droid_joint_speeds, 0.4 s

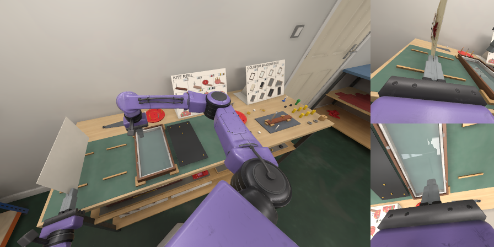R joints 93 40 91 92 -56 -111 111, 557 -168 142, 8 -2 -100, 40 92 1, 0. L joints 81 66 55 126 -75 63 117, 516 164 96, 92 -40 0, -40 -91 7, 0. Torso joints 707. Base. Head -43 45. Camera 109 -55 623, 52 -48 -71, -68 -73 0

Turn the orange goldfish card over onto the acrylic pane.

[-0.03, 0.13, 0.02, 0.02, -0.03, 0.01, -0.11, 1.00, -0.45, -0.61, 0.32, 0.09, 0.08, 0.63, 1.24, 1.00, 0.002, 0.000, 0.000, 0.000, 0.00, 0.00]
